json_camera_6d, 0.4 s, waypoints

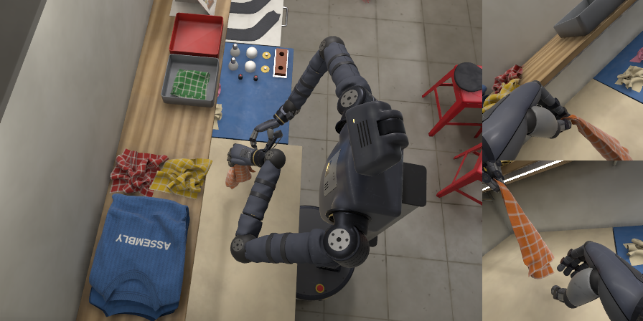R 85 -54 1756, -15 96 25, -99 -15 -5, 26, tips 15 27 124, 21 68 125, 4 68 125, -12 68 122, -28 70 109. L -16 -14 1547, -22 25 94, 90 43 9, 0, tips 13 -37 126, 19 -49 125, 5 -47 124, -13 -47 122, -27 -49 109. Base. Camera 1784, 1 -39 -92
{"right": {"position": [0.085, -0.054, 1.756], "rotation": [0.012, 0.255, -0.967, -0.988, -0.146, -0.051], "gripper": 0.026, "thumb": [0.015, 0.027, 0.124], "index": [0.021, 0.068, 0.125], "middle": [0.004, 0.068, 0.125], "ring": [-0.012, 0.068, 0.122], "little": [-0.028, 0.070, 0.109]}, "left": {"position": [-0.016, -0.014, 1.547], "rotation": [0.386, -0.866, 0.317, 0.896, 0.434, 0.092], "gripper": 0.000, "thumb": [0.013, -0.037, 0.126], "index": [0.019, -0.049, 0.125], "middle": [0.005, -0.047, 0.124], "ring": [-0.013, -0.047, 0.122], "little": [-0.027, -0.049, 0.109]}, "base": [0.000, 0.000, 0.000]}

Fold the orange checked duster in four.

{"right": {"position": [0.090, -0.039, 1.752], "rotation": [-0.107, 0.143, -0.984, -0.945, -0.323, 0.056], "gripper": 0.027, "thumb": [0.015, 0.025, 0.124], "index": [0.021, 0.068, 0.125], "middle": [0.004, 0.068, 0.125], "ring": [-0.012, 0.068, 0.122], "little": [-0.028, 0.070, 0.109]}, "left": {"position": [-0.016, -0.014, 1.547], "rotation": [0.388, -0.866, 0.316, 0.896, 0.434, 0.091], "gripper": 0.000, "thumb": [0.018, -0.064, 0.115], "index": [0.019, -0.035, 0.119], "middle": [0.005, -0.043, 0.122], "ring": [-0.013, -0.047, 0.122], "little": [-0.027, -0.050, 0.109]}, "base": [0.000, 0.000, 0.000]}
